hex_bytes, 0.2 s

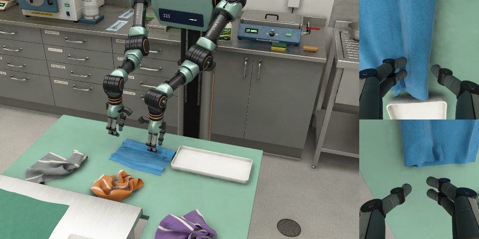R -265 969 1386, -1 100 0, -42 0 -91, 24, tips 0 -21 145, 12 20 146, -12 20 146. L -88 998 1313, 0 100 0, 43 0 90, 40, tips 0 29 145, 12 -28 147, -12 -28 146. Base. Camera 1884, 1 55 84, 100 -1 0

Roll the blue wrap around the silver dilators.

800800800800800800CE18008008008008008008008008007FC809865800800800AF5800800800800800800800800800800800800
